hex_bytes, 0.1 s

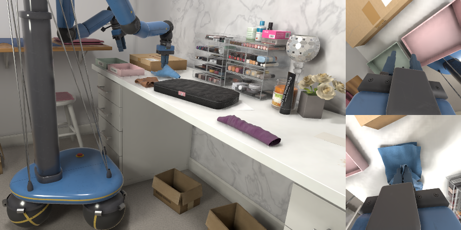R -33 319 1817, -2 100 4, 92 0 38, 8. L -299 245 1936, 22 97 14, -21 18 -96, 40. Base. Camera 1126, 2 32 95, 100 -6 0

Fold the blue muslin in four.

7CB7FD7B18008277FFF2B800800800800800800923800800800
